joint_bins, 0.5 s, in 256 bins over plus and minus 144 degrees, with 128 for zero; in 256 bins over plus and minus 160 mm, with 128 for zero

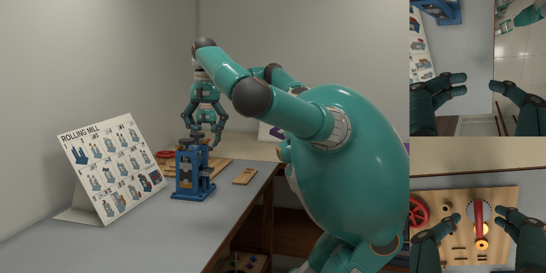R joints 105 105 -86 102 -77 78 35, 454 -465 887, 1 0 -100, -96 27 0, 61, tips 0 -40 145, 12 39 146, -12 39 147. L joints 125 79 -63 114 -62 107 -133, 410 211 1076, 0 1 -100, -93 36 1, 34, tips 0 26 130, 12 -25 130, -12 -25 130. Torso joints 393. Base. Camera 313 1592 1369, 7 -97 -22, -100 -7 -1

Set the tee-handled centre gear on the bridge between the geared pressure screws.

126 127 127 128 127 126 128 124 128 128 128 128 128 128 128 128 128 128 128 128 128 128 128 128 70 128 128 128 128 128 128 128 128 128 128 128 128 128
